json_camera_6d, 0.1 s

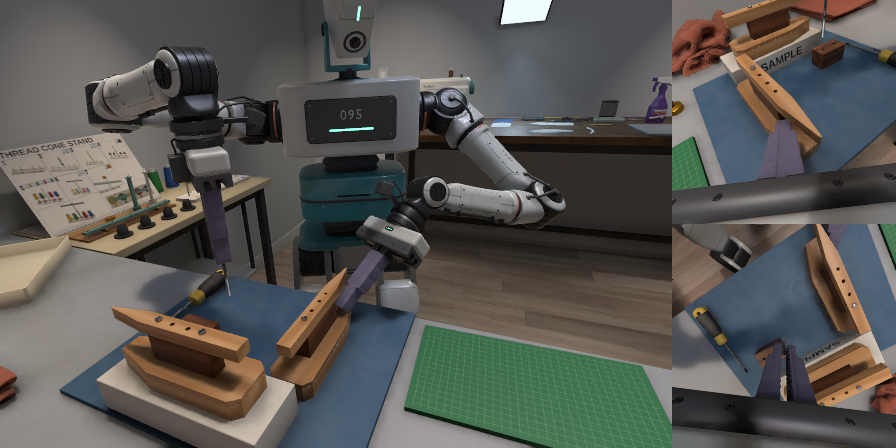R -178 45 562, 5 92 38, 46 32 -83, 8. L 15 138 626, -61 76 -22, -60 -27 75, 0. Camera 422, -6 -92 -38
{"right": {"position": [-0.178, 0.045, 0.562], "rotation": [0.887, -0.218, 0.408, 0.460, 0.320, -0.829], "gripper": 0.008}, "left": {"position": [0.015, 0.138, 0.626], "rotation": [-0.515, -0.591, -0.621, -0.602, -0.267, 0.753], "gripper": 0.000}}

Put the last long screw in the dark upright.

{"right": {"position": [-0.144, 0.042, 0.559], "rotation": [0.701, -0.312, 0.641, 0.711, 0.233, -0.664], "gripper": 0.000}, "left": {"position": [0.018, 0.151, 0.632], "rotation": [-0.534, -0.560, -0.634, -0.604, -0.272, 0.749], "gripper": 0.000}}
